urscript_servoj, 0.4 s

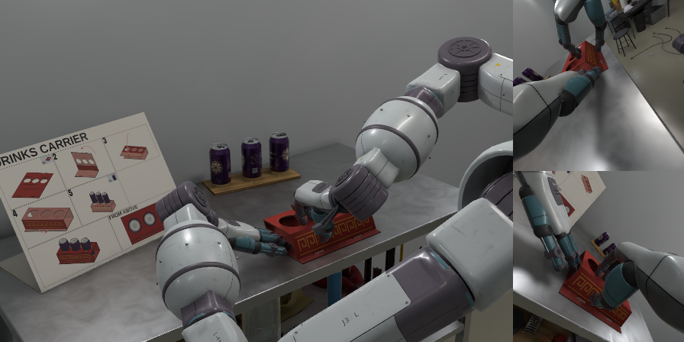R joints 137 -3 -108 112 46 -106 107, 623 209 864, 36 -29 -89, 93 9 35, 43, tips 21 29 153, 30 93 156, 6 92 156. L joints 57 56 -11 102 98 -85 -58, 652 377 775, 4 -10 -99, -20 97 -10, 35, tips 73 -128 92, 37 -177 119, 7 -190 125. Torso joints 294. Base. Camera -443 970 1530, 80 -46 -37, -51 -86 -2
servoj([2.3886, -0.0538, -1.8824, 1.9629, 0.8020, -1.8527, 1.8620]) # right
rq_move(163) # right
set_thumb([0.021, 0.029, 0.153]) # right
set_index([0.030, 0.093, 0.156]) # right
set_middle([0.006, 0.092, 0.156]) # right
servoj([0.9895, 0.9823, -0.1837, 1.7743, 1.7018, -1.4899, -1.0078]) # left
rq_move(180) # left
set_thumb([0.073, -0.128, 0.092]) # left
set_index([0.037, -0.177, 0.119]) # left
set_middle([0.007, -0.190, 0.125]) # left
set_torso([0.294])
set_base([0.000, 0.000, 0.0000])

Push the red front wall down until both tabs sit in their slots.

servoj([2.3357, -0.0538, -1.8534, 1.9879, 0.7471, -1.9341, 1.8561]) # right
rq_move(197) # right
set_thumb([0.022, 0.028, 0.153]) # right
set_index([0.030, 0.081, 0.153]) # right
set_middle([0.006, 0.088, 0.155]) # right
servoj([1.0468, 0.9884, -0.2698, 1.7841, 1.6126, -1.5387, -0.9576]) # left
rq_move(213) # left
set_index([0.037, -0.176, 0.120]) # left
set_middle([0.008, -0.157, 0.151]) # left
set_torso([0.291])
set_base([0.000, 0.000, 0.0001])
